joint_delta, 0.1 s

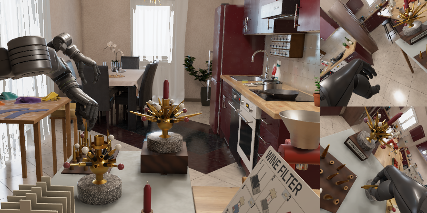R joints 107 27 -106 112 68 -98 97, 447 -130 1081, -10 -25 -96, 95 -32 -1, 0, tips 15 38 124, 16 59 125, 6 44 64, -10 41 57, -22 41 52. L joints 76 68 -50 108 74 -79 26, 490 334 1183, 9 -2 -100, -98 18 -9, 26, tips 15 -26 125, 21 -67 125, 4 -67 125, -12 -67 122, -28 -70 109. Torso joints 371. Base. Camera 397 -1275 1391, 26 94 -20, 96 -26 2

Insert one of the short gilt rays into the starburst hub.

R542617550533534562390500t501506498i501493498m500501499r499502499l500501500 L501500500499501499499499t500500500i500500499m499500500r500500500l500500500 B500500500
